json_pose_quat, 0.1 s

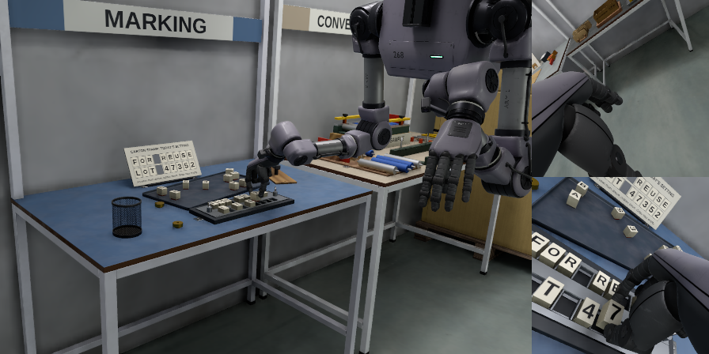R 303 -386 55, 0 0 -100, 10 -99 0, 13, tips 15 27 124, 22 66 126, 5 45 63, -12 43 56, -28 40 51. L 380 331 260, 1 0 -100, -91 -42 -1, 96, tips 15 12 123, 26 -105 124, 5 -106 125, -16 -106 122, -40 -102 103. Base. Camera 1109 854 501, -54 -80 -26, -83 55 5
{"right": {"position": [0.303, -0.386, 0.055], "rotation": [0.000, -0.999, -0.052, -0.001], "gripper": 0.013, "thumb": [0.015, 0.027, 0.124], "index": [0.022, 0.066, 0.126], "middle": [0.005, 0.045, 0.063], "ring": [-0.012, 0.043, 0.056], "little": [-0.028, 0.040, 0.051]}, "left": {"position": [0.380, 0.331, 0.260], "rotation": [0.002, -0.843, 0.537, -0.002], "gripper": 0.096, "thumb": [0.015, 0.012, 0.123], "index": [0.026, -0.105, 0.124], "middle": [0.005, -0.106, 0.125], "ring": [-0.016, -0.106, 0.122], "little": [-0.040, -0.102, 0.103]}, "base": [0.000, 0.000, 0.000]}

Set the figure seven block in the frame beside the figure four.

{"right": {"position": [0.302, -0.386, 0.049], "rotation": [-0.002, -0.998, -0.065, -0.001], "gripper": 0.000, "thumb": [0.018, 0.041, 0.120], "index": [0.021, 0.052, 0.121], "ring": [-0.012, 0.042, 0.056], "little": [-0.027, 0.040, 0.051]}, "left": {"position": [0.380, 0.330, 0.260]}}
